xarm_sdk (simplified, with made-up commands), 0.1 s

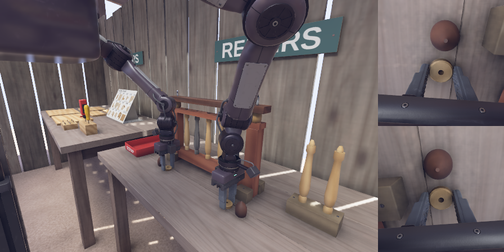R 425 -250 17, 0 0 -100, -100 7 0, 37. L 449 89 16, 0 0 -100, 100 -7 0, 38. Base. Camera -38 -539 406, 68 69 -25, 71 -71 0
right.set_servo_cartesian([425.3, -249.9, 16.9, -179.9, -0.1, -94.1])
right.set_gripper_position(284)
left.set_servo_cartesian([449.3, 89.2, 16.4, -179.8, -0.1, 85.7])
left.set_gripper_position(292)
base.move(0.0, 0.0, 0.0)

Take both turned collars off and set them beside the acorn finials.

right.set_servo_cartesian([425.5, -249.8, 16.0, -180.1, 0.0, -94.0])
right.set_gripper_position(431)
left.set_servo_cartesian([449.6, 89.2, 15.9, -179.9, -0.2, 85.8])
left.set_gripper_position(431)
base.move(0.0, 0.1, 0.0)
